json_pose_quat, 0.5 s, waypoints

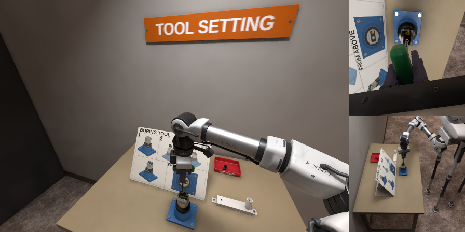R 624 -8 227, 1 0 -100, -100 -3 -1, 17. Base. Camera 262 5 640, 91 5 -41, 5 -100 0
{"arm": {"position": [0.624, -0.008, 0.227], "rotation": [0.003, -0.719, 0.695, -0.003], "gripper": 0.017}, "base": [0.000, 0.000, 0.000]}

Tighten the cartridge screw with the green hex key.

{"arm": {"position": [0.623, -0.008, 0.230], "rotation": [0.003, -0.901, 0.433, -0.001], "gripper": 0.000}}
